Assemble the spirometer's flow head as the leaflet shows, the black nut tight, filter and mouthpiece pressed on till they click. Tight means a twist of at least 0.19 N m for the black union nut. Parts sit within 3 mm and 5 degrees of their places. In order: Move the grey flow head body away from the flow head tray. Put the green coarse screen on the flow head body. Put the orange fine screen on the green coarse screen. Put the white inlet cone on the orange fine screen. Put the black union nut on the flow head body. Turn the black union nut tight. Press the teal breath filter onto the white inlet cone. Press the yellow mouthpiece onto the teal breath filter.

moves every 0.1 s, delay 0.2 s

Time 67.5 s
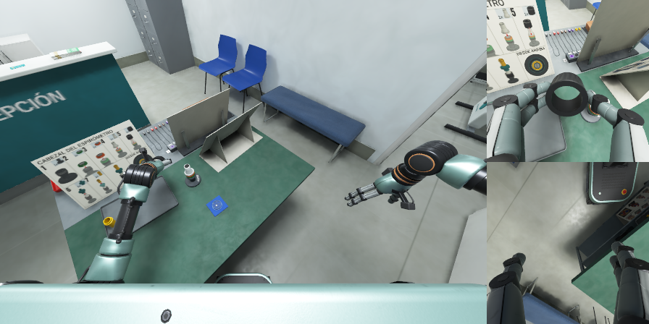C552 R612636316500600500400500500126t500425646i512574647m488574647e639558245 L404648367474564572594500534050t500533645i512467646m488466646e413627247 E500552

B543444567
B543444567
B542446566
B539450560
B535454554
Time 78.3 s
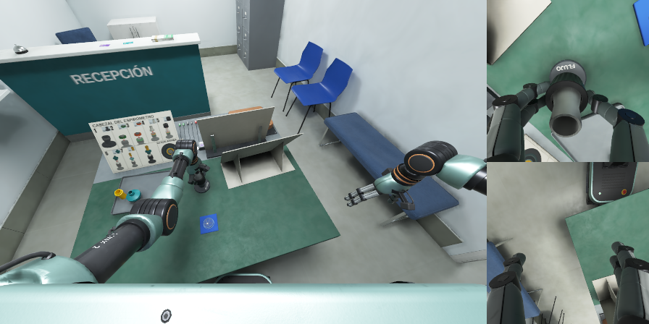C552 R611636316500600500400500500126t500425646i512574647m488574647e638557245 L441686372500600502443501418050t500533644i512467646m488466646e440611294 E500552

L498510497499559500500
L498510497499559500500
L499510497499558500500
L499510497499558501500
L499510497500557501500
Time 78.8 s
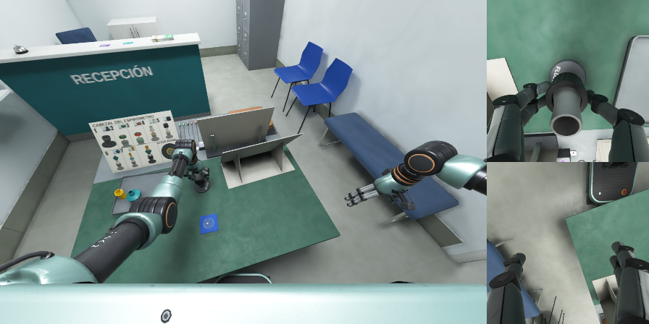C552 R611636316500600500400500500126t500425646i512574647m488574647e638557245 L441686372501600501400501497050t500533644i512467646m488466646e439610295 E500552

L500510497499559500500
L500510497499557500500
L500510497499548500500
L500510496500536500500
L500510496500521500500
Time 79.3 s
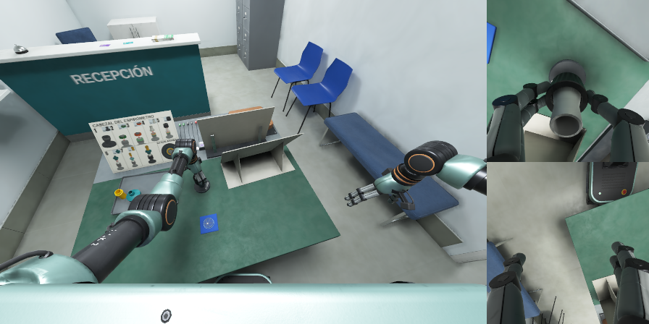C552 R611636316500600500400500500126t500425646i512574647m488574647e638557245 L441686373501600500446501584050t500533644i512467646m488466646e439609296 E500552

hold
hold
hold
L500504498499501500500t500483496i500514498m500514498
L500499499t500499500i500501500m500501500
